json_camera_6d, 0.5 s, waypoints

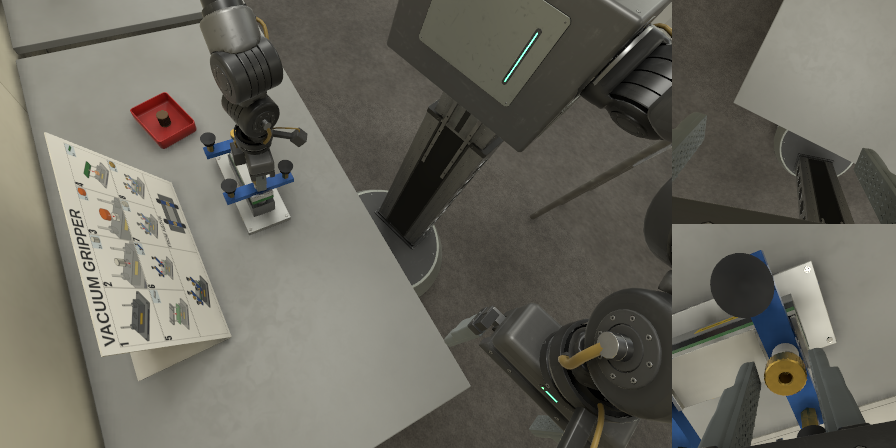R -168 -102 800, -12 44 89, 33 86 -38, 37. L 175 168 398, -12 43 89, -67 -70 25, 110. Base. Camera 840, 12 -43 -89
{"right": {"position": [-0.168, -0.102, 0.800], "rotation": [0.935, -0.249, 0.254, 0.333, 0.863, -0.379], "gripper": 0.037}, "left": {"position": [0.175, 0.168, 0.398], "rotation": [-0.728, 0.572, -0.378, -0.675, -0.696, 0.245], "gripper": 0.110}, "base": [0.000, 0.000, 0.000]}

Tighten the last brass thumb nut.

{"right": {"position": [-0.168, -0.101, 0.800], "rotation": [0.969, -0.138, 0.203, 0.211, 0.889, -0.407], "gripper": 0.017}, "left": {"position": [0.174, 0.168, 0.398], "rotation": [-0.728, 0.572, -0.379, -0.675, -0.696, 0.245], "gripper": 0.110}, "base": [0.000, 0.000, 0.000]}
